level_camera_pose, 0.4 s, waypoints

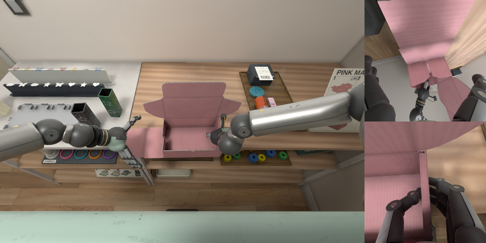R 164 669 385, 3 79 61, 100 -5 1, 5, tips 0 -12 144, 23 12 146, 0 11 146, -23 11 146. L -178 629 325, 62 73 29, 0 -37 93, 126, tips 0 101 125, 23 -102 129, 0 -100 130, -23 -102 129. Base. Head 0 56. Camera 1565, 0 83 56, 100 0 0
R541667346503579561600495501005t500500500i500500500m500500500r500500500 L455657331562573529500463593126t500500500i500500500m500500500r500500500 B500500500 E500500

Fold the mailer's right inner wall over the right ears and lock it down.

R541671346504576564600494501009t500498500i500501500m500502500r500502500 L456658332561574529500463593126t500501499m500499499
